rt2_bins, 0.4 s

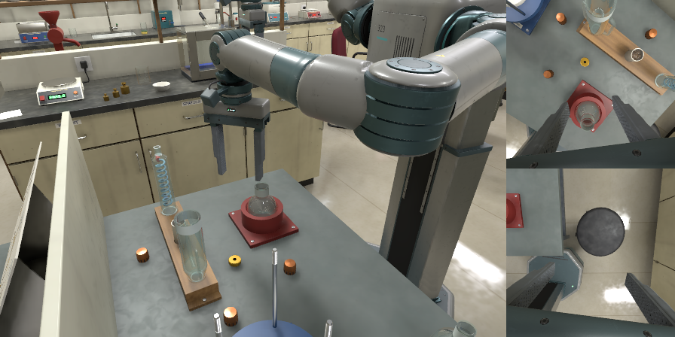R 419 -311 1136, 0 0 -100, 0 -100 0, 128. L 585 134 1009, 0 0 -100, 80 -60 0, 78. Base. Camera 727 760 1381, -23 -84 -50, -96 28 -3

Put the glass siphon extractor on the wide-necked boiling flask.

0 128 128 128 128 128 128 0 186 175 146 128 127 162 100 128 128 128
